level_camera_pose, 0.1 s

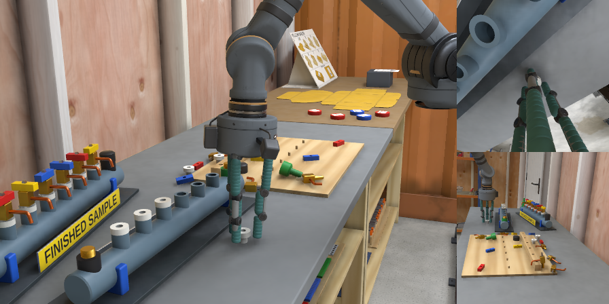R 15 373 845, -6 99 -8, 42 10 90, 36. Base. Camera 397, -1 27 96, 100 2 0
R504593461494599492542510590036 B500500500

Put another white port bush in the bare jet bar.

R504592462499600499541502591036
